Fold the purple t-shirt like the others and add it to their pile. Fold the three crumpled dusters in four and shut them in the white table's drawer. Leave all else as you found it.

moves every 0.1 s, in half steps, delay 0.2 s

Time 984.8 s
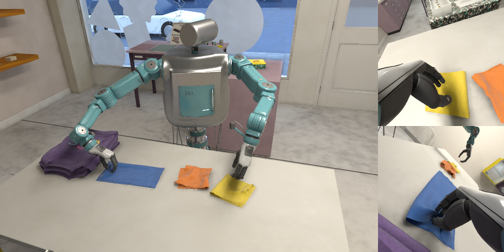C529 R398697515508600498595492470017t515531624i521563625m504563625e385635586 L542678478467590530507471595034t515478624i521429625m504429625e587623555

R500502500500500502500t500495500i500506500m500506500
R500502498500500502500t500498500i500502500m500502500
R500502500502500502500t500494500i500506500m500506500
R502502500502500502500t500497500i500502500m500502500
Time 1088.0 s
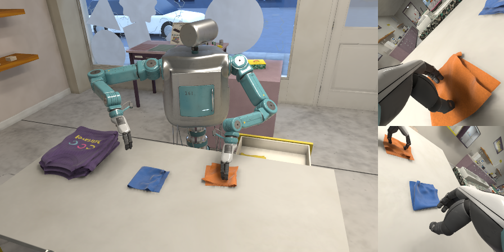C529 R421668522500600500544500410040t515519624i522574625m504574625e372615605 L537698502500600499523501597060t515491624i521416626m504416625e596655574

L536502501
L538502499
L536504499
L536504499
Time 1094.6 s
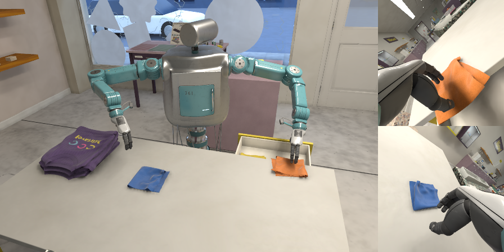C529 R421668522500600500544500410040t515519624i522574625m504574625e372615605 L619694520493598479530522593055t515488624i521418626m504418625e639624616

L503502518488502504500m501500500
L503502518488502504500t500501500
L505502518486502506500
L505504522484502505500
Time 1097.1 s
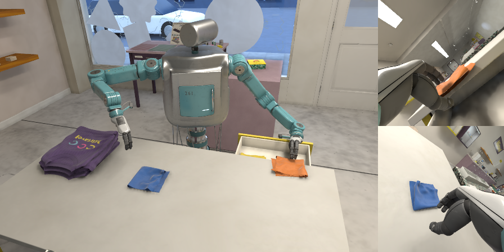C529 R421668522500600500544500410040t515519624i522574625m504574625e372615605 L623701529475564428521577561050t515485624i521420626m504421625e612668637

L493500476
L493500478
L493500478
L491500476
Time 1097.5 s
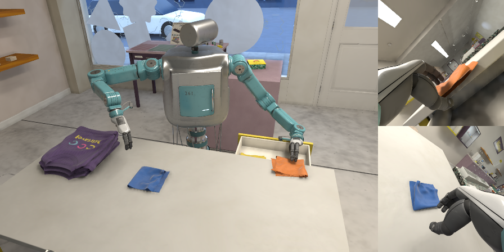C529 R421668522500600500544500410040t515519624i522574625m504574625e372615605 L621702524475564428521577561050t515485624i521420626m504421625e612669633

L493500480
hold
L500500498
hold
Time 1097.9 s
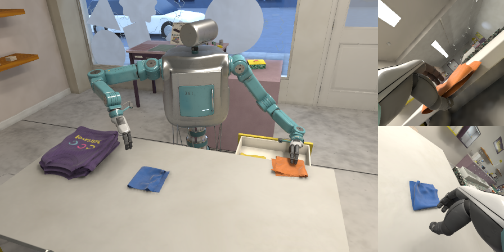C529 R421668522500600500544500410040t515519624i522574625m504574625e372615605 L620702519475564428521577561050t515485624i521420626m504421625e611670629

hold
L500500502i500501500
L502498504t500493499i500505499m500503499
L502498504t500498500i500503500m500502500
L502498504t500496500i500505500m500505500
L500496504t500497500i500504500m500504500
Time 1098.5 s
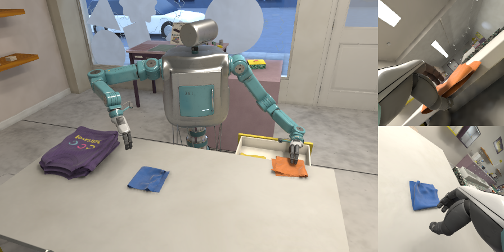C529 R421668522500600500544500410040t515519624i522574625m504574625e372615605 L620701520475564428521577561045t515483624i521423625m504422625e611669629

L500496504t500496500i500505500m500505500
L502498504t500496500i500504500m500505500
L502498504t500496500i500505500m500505500
Lm500505500
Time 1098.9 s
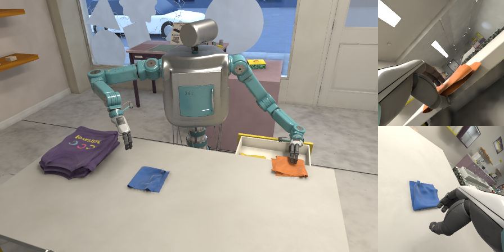C529 R421668522500600500544500410040t515519624i522574625m504574625e372615605 L620701521475564428521577561037t515479624i521428625m504427625e611669630

L502498504t500496500i500505500m500505500
Lt500496500
L502500504t500496500i500504500m500504500
L502500506t500496500i500503500m500503500
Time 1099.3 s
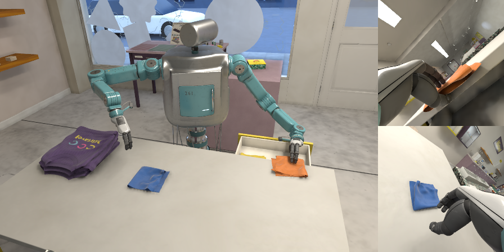C529 R421668522500600500544500410040t515519624i522574625m504574625e372615605 L621700521475564428521577561027t516475624i521433625m504433625e612669631

L502502506t499496500i500504500m500504500
L502502504t499496500m500503500
L502502504t500496500i500504500m500504500
L502500506t500496500
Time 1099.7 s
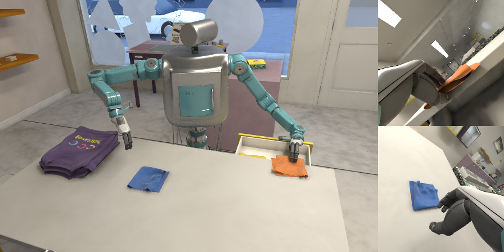C529 R421668522500600500544500410040t515519624i522574625m504574625e372615605 L621701523475564428521577561018t515471624i521438626m504437625e612669632

L502500506t501494498i500505498m500502499
L502502506t502480493i499514495m500507497
L502502506t503469487i499521491m501511495
Lt503471486i499520491m501510495
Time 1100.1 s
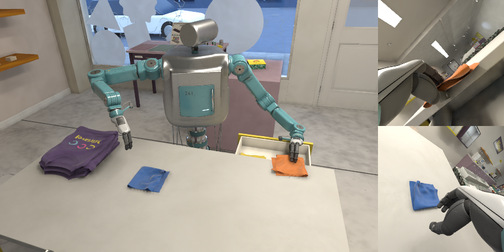C529 R421668522500600500544500410040t515519624i522574625m504574625e372615605 L621701524475564428521577561011t516467624i521441625m504440625e612669633

L502502504
hold
Lm500509496
Lt502474487i498520491
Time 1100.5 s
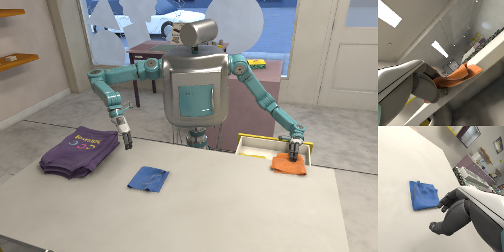C529 R421668522500600500544500410040t515519624i522574625m504574625e372615605 L622701525475564428521577561000t517459622i522444624m505444623e611669633

hold
Lm500510496
Li501522490
L500500500
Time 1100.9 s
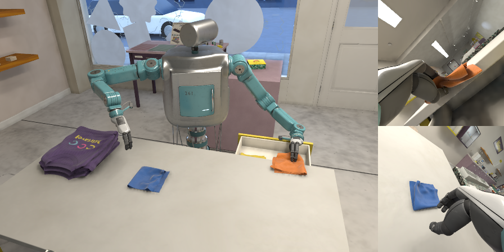C529 R421668522500600500544500410040t515519624i522574625m504574625e372615605 L622701525475564428521577561000t516459622i518444624m504444623e611669633

Lt504473487
hold
Lm501510495
Lt502472486
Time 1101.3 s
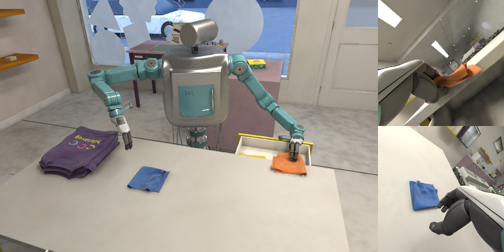C529 R421668522500600500544500410040t515519624i522574625m504574625e372615605 L622701525475564428521577561000t517459622i522444625m505444624e611669633

hold
L500502502502500500500
L504504512506500498500
L505506520510500496500
L507506524512500496500
L507504522512500496500
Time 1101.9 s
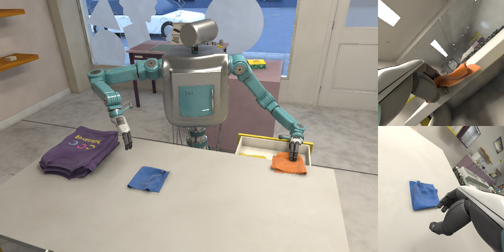C529 R421668522500600500544500410040t515519624i522574625m504574625e372615605 L622701527476567429522575563000t517459622i522444625m505444624e612668635

L507506522512500496500
L507508524512500496500e521476521
L507512522512500496500
L507516522514500494500
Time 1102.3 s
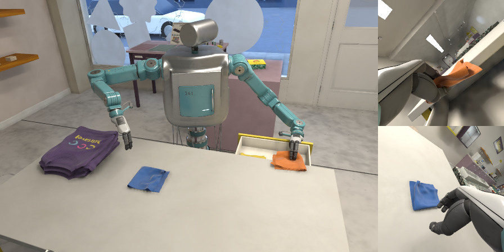C529 R421668522500600500544500410040t515519624i522574625m504574625e372615605 L624703532478573436524568569000t517459622i522444625m505444624e615664639

L507518520514500494500
L505518520514500494500
L505520520516500495500
L505520518516500497500
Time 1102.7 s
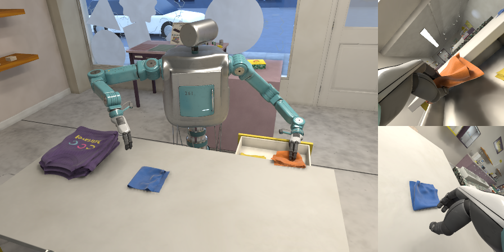C529 R421668522500600500544500410040t515519624i522574625m504574625e372615605 L626707537481581444527559576000t517459622i522444625m505444624e620659643

L505518516512500496500
L505516516510500496500
L505516516512500496500
L505516516512500496500
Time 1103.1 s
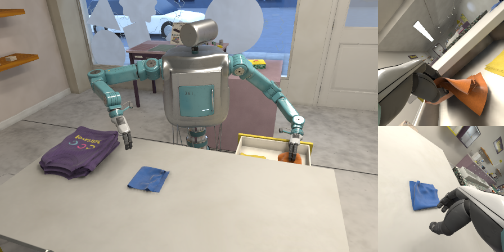C529 R421668522500600500544500410040t515519624i522574625m504574625e372615605 L627711541484587453528550582000t517459622i522444625m505444624e623655645

L506514514510500496500
L506514514510500494500
L505516516512500496500
L506514514510502496500
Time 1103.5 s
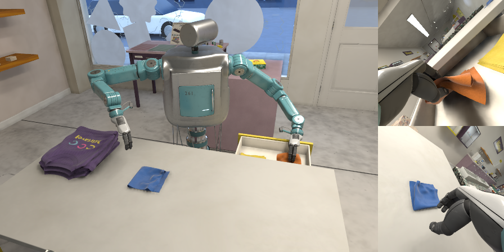C529 R421668522500600500544500410040t515519624i522574625m504574625e372615605 L628714544486590459529543585000t517459622i522444625m505444624e625652645

L504508508506500498500
hold
hold
hold
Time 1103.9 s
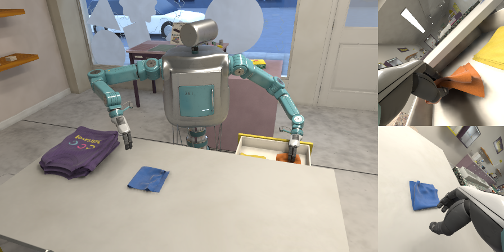C529 R421668522500600500544500410040t515519624i522574625m504574625e372615605 L629717547488593464530538588000t517459622i522444625m505444624e627649645

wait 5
L500506500504500498500
L500512502506500498500
L500514502506500498500
L502514504506500498500e510488490
L502512502506500498500e512486488
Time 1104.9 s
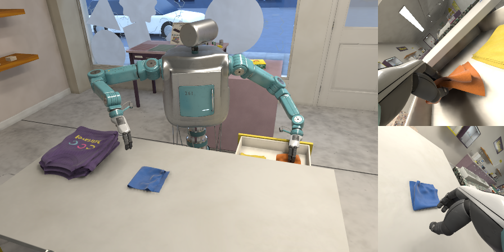C529 R421668522500600500544500410040t515519624i522574625m504574625e372615605 L629719547488594467531535589000t517459622i522444625m505444624e628649644

L500512502508500498500e508490490
L500512502508500496500e506494490
L502512502506500496500e506494490
Le504496494
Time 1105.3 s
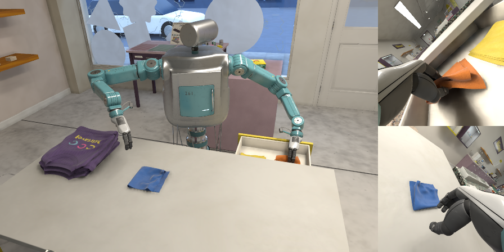C529 R421668522500600500544500410040t515519624i522574625m504574625e372615605 L629721548490595472531530590000t517459622i522444625m505444624e630646641

hold
hold
hold
hold
hold
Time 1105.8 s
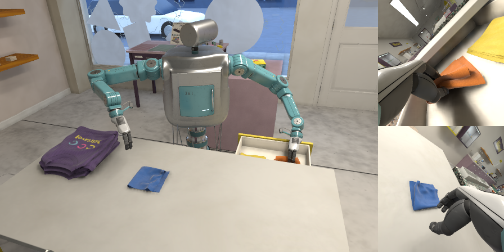C529 R421668522500600500544500410040t515519624i522574625m504574625e372615605 L630723548491596474531528591000t517459622i522444625m505444624e630646641

hold
L500500502504500500500t501478490i498518492m500508496
L500500502506500498500t501482492i498515494m500507497
L500500502506500498500t499487495i497511496m499505498
L500500504506500498500t498498499i496503498m499500499
L500500504506500498500t498506501i498495500m499496500
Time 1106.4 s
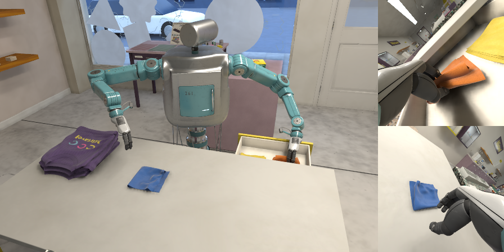C529 R421668522500600500544500410040t515519624i522574625m504574625e372615605 L630723548492597476532525591000t518460623i524445625m505444625e631644640

L502498502506500498500t499506502m500496501
L502498502506500498500t499510502i499491501m500493501
L502498502506500498500t500506501i500495501m500496501
L500498502506500498500t500505500i500495500m500495500
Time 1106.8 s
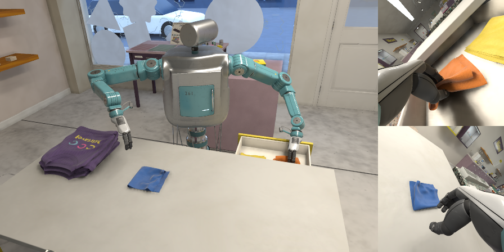C529 R421668522500600500544500410040t515519624i522574625m504574625e372615605 L630722549493598481532521593010t515465624i521441625m504440625e634641638

L500498502506500498500t500501500i500499500m500499500
L502500504504500498500t500504500i500496500m500496500
L502500506504500498500t500502500i500498500m500498500
L502498508506502498500t500503500i500497500m500497500
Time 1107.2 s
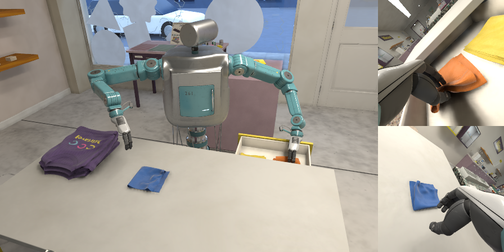C529 R421668522500600500544500410040t515519624i522574625m504574625e372615605 L630722550494599485532516593020t515471625i521435625m504436625e636637636

L504498510506502498500i500499500
L504500512504500498500t500502500i500498500m500498500
L506498512504500498500t500502500m500498500
L506498514504500498500t500502500
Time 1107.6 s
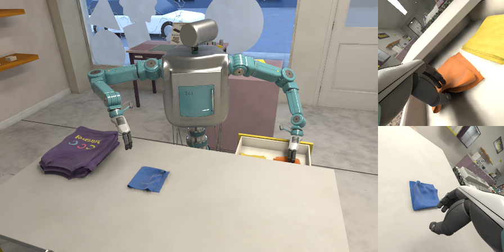C529 R421668522500600500544500410040t515519624i522574625m504574625e372615605 L631722552496599489533512594026t515473625i521433625m504433625e637633635

L504498514506500498500t500502500i500499500
L504498514i500499500m500499500
L506498514504500498500t500502500i500498500m500499500
L506496514504500498500i500499500
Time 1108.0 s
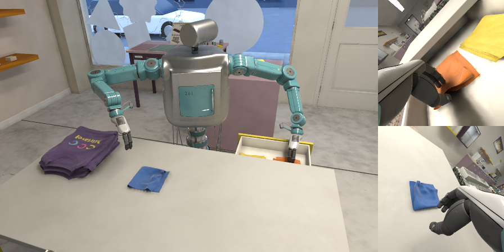C529 R421668522500600500544500410040t515519624i522574625m504574625e372615605 L632722556497600492533508594030t515476624i521431625m504431625e638629635

L504490510504500498500t500502500i500498500m500498500
L502482508506500500500
L498474506506500500500t500502500i500498500m500498500
L496468504504500498500i500498500m500498500
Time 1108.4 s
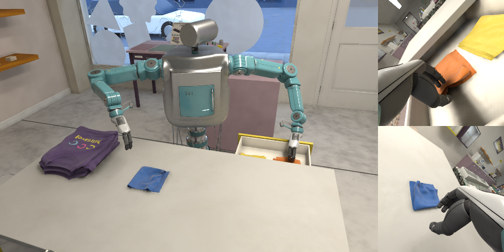C529 R421668522500600500544500410040t515519624i522574625m504574625e372615605 L633719558498600495533505594034t515477624i521429625m504429625e640624635

L494466502504500498500t501502500
L494464500504500498500t501503500i500498500m500498500
L496466500504500498500
L498478500
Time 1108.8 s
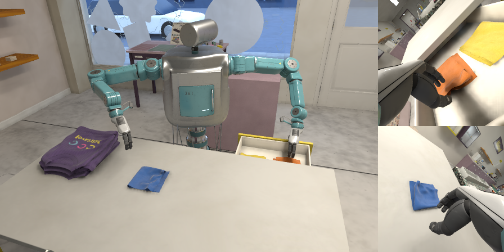C529 R421668522500600500544500410040t515519624i522574625m504574625e372615605 L632712559499600498533502594038t515479624i521427625m504427626e641617635

L500492500502500500500
hold
hold
R514512486500488500500t500498500i500502500m500502500
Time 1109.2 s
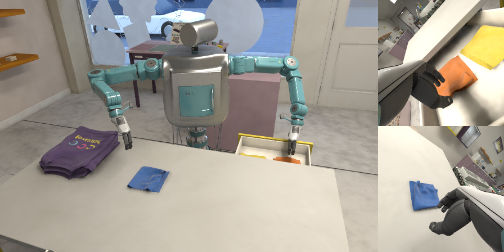C529 R421668522500600500544500410040t515519624i522574625m504574625e372615605 L631709559500600500533500594040t515481624i521426626m504426626e640617637

R527522475500474500500t500497500i500503500m500503500
R533528469500470500500t500497500m500504500
R535528469500470500500t500497500i499502500
R535528469500468500500t500497500i499503500m500503500
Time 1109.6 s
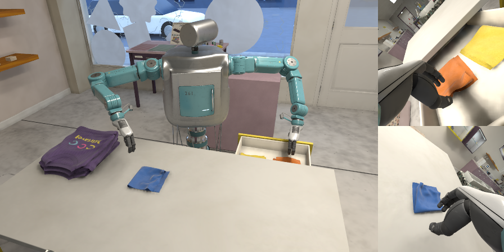C529 R426672518500600500556500417045t515517624i522577625m504577625e375620599 L631710559500600500533500594040t515481624i521426626m504426626e640617637

R533528469500468500500
R533528469500470500500t500496500i500504500m500503500
R533528469498470500500i500502500
R533528469498470500500t500496500i500503500m500503500
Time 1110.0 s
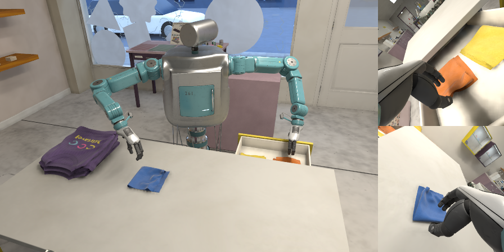C529 R433678511500600501574500433051t515514624i521580625m504580625e380626589 L631710559500600500533500594040t515481624i521426626m504426626e640617637

R531528471500470500500t500498500e536518455
R527530475500472500500t500498500i500502500m500502500
R525530477500476500500i500502500m500502500
R523532481500478500500
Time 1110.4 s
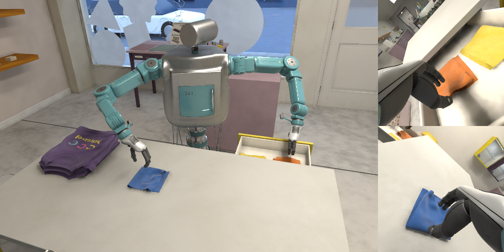C529 R440684505500600500587500451057t515511624i521583625m504583625e388631579 L631710559500600500533500594040t515481624i521426626m504426626e641617637

R521530481498478500500t500499500
R519528483498478500500
R517526485500480500500
R510522488500488500500
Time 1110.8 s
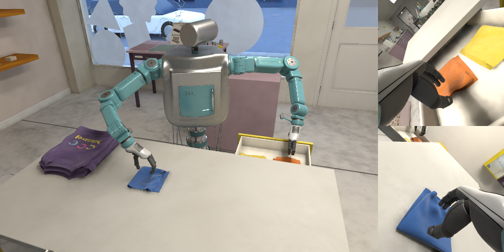C529 R444690501501600500593499464059t515510624i521584625m504584625e394634574 L631710559500600500533500594040t515481624i521426626m504426626e641617636

R506518494
R502514498
R500514500500500500500
R500514500
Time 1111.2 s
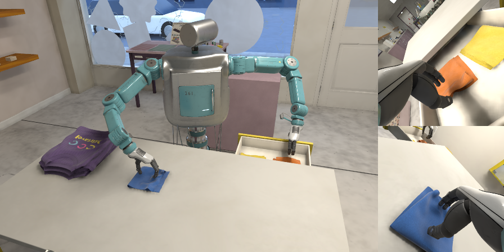C529 R446695499501600500596499471059t515510624i521584625m504584625e399637570 L631710559500600500533500594040t515481624i521426626m504426626e641617637

R500512500
R500510500
R500510500
R500508500
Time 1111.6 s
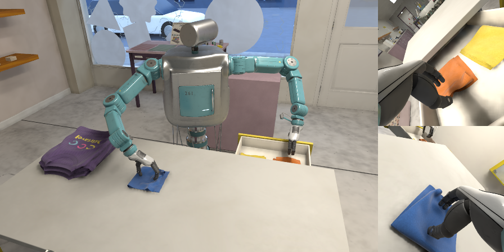C529 R446698499501600500596499471059t515510624i521584625m504584625e400638570 L631710559500600500533500594040t515481624i521426626m504426626e640617637

hold
hold
R510504502
R520504505
R528504507m501501500
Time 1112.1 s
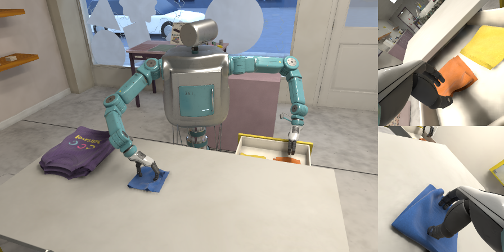C529 R446698499501600500596499471060t515509624i521584625m504584625e400639570 L631710559500600500533500594040t515481624i521426626m504426626e640617637

R528502507t500500501
R528504507i501501501
R526504507m500501501
R526502507
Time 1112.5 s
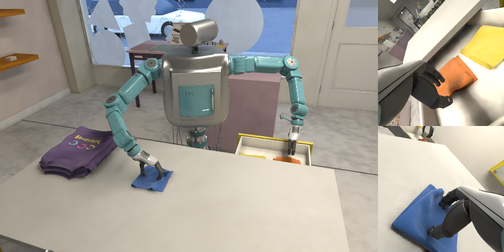C529 R451698500501600500596499471060t515509624i521584625m504584625e401640569 L631710559500600500533500594040t515481624i521426626m504426626e641617636

R526504507t501500500
R528504505t501506499i500496499m500498499
R528504507t501514499i499491499m500495499
R528504507t501518498i499488499m500493499e504496494
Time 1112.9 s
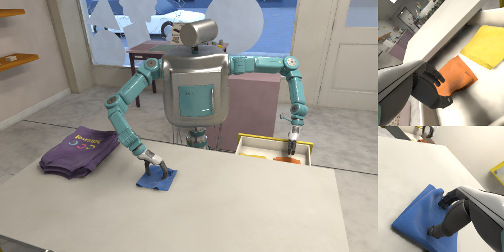C529 R456698501501600500596499471060t515509625i522584626m504584626e402640569 L631710559500600500533500594040t515481624i521426626m504426626e641617636

R526504507t500512499m500493500
R526504505m500494500
R526502507t500501500i500497500m500495500
R526502507500502500500t500499500
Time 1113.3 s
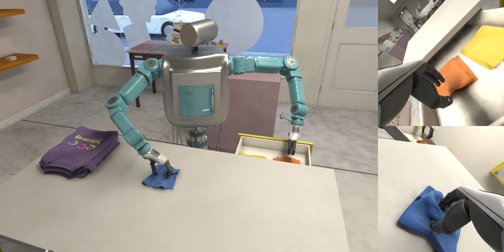C529 R462698502501600500596499471034t516525623i520572625m504576624e404640568 L631710559500600500533500594040t515481624i521426626m504426626e640617637

R526502505m500498500
R516502503m500498501
R506502502t500499501m500499501
hold
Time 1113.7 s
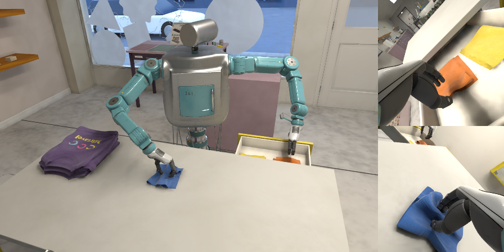C529 R467698503501600500595499470032t516524623i520569625m504571624e405640567 L631710559500600500533500594040t515481624i521426626m504426626e640617637

hold
Rm500499500
hold
Rt500496500i501504501m500503501
Rt500490500i501511501m500510501
Rt500487500i501515500m500514500
Rt500488500i500513500m500513500
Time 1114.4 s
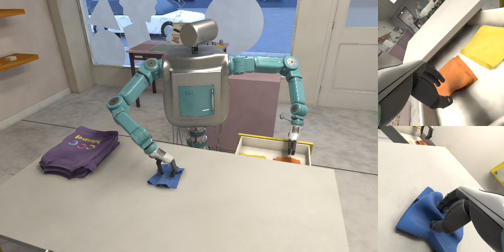C529 R468698503501600500595499470034t515522624i521571625m504571625e405640567 L631710559500600500533500594040t515481624i521426626m504426626e640617637

Rt500490500i500510500m500510500
Rt500493500i500506500m500507500
Ri500504500
Rt500496499i500503499m500505500
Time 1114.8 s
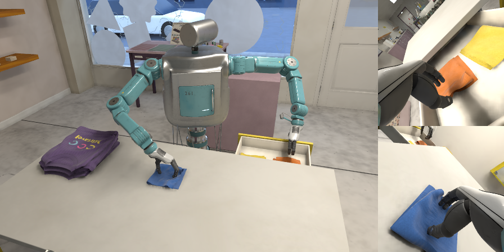C529 R468698504501600500595499470063t515508624i521586625m504585625e405640567 L631710559500600500533500594040t515481624i521426626m504426626e640617637

Rm500503500
Rt500504500i500498500m500499500
Rt500512500i500493500m500496500
Rt501519499i500488500m500494500
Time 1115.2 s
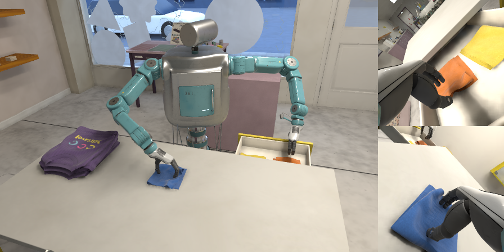C529 R468698504501600500595499470068t515505624i521589625m504588625e405640567 L631710559500600500533500594040t515481624i521426626m504426626e640617637

Rt501517499i500489500m500493500
Rt501510499
Rt500500501i500499500m500499500
Rt499490501i500506500m500503500
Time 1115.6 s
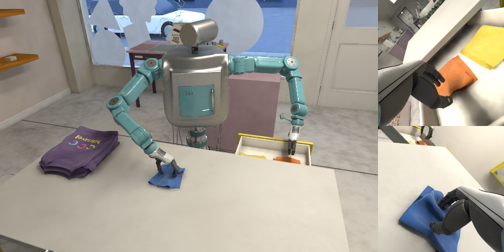C529 R468698504501600500595499470040t516523623i521577625m504581625e405640567 L631710559500600500533500594040t515481624i521426626m504426626e640617637

Rt499485501i500509500m500505501
Rt499485501i500509501m500505501
Rt500488500i500507500m500504501
Rt500491499m500504500
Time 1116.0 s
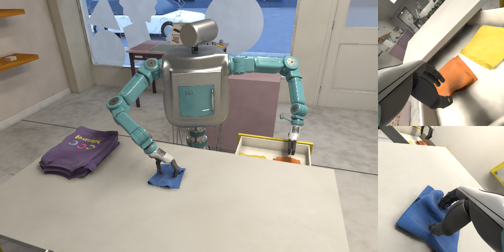C529 R468698504501600500595499470058t515511624i521584625m504584625e405640567 L631710559500600500533500594040t515481624i521426626m504426626e640617637

Rt500494499
Ri500502500m500503500
Ri500501500
Rm500503500
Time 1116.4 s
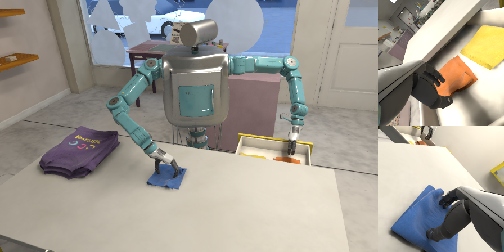C529 R468698504501600500595499470070t515503624i521588625m504588625e405640567 L631710559500600500533500594040t515481624i521426626m504426626e640617637

Rt500500501m500503501
hold
Rt501501501
Ri500498500m500501500
Rt501509500i500493500m500497500
Rt501518499i500487500m500494499
Rt501524498i500485499m500492499
Rt500517498i500488499m500492499
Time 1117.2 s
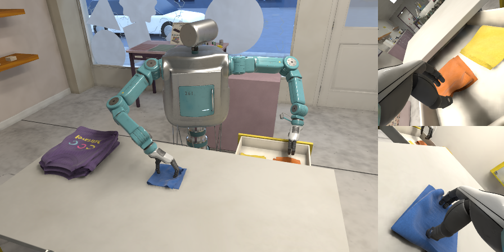C529 R468698504501600500595499470063t516507625i521585625m504587625e405640567 L631710559500600500533500594040t515481624i521426626m504426626e640617637

Ri500492499m500491500
Rt500501500i500495500m500492501
R500502500
Rm500496500
